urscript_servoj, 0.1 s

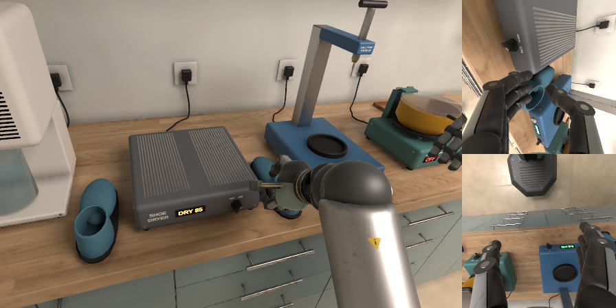R joints 133 8 -93 118 -70 39 116, 333 44 236, 0 0 -100, 0 100 0, 126, tips 0 -75 145, 23 74 147, 0 74 147, -23 74 147. L joints -34 53 53 141 -69 -25 -93, 455 421 126, 78 -5 -62, 60 -23 77, 23, tips 0 21 144, 23 -19 146, 0 -20 146, -23 -19 146. Torso joints 743. Camera 48 692 525, 76 -31 -57, -32 -94 8
servoj([2.3276, 0.1436, -1.6259, 2.0594, -1.2179, 0.6773, 2.0197]) # right
rq_move(0) # right
set_thumb([0.000, -0.075, 0.145]) # right
set_index([0.023, 0.074, 0.147]) # right
set_middle([0.000, 0.074, 0.147]) # right
set_ring([-0.023, 0.074, 0.147]) # right
servoj([-0.5847, 0.9266, 0.9220, 2.4654, -1.2101, -0.4340, -1.6245]) # left
rq_move(209) # left
set_thumb([0.000, 0.021, 0.144]) # left
set_index([0.023, -0.019, 0.146]) # left
set_middle([0.000, -0.020, 0.146]) # left
set_ring([-0.023, -0.019, 0.146]) # left
set_torso([0.743])

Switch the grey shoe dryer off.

servoj([2.3278, 0.1441, -1.6271, 2.0583, -1.2184, 0.6775, 2.0175]) # right
servoj([-0.6159, 0.7485, 0.9536, 2.5035, -1.1380, -0.4947, -1.5782]) # left
rq_move(200) # left
set_thumb([0.000, 0.023, 0.145]) # left
set_index([0.023, -0.022, 0.147]) # left
set_middle([0.000, -0.022, 0.146]) # left
set_ring([-0.023, -0.022, 0.146]) # left
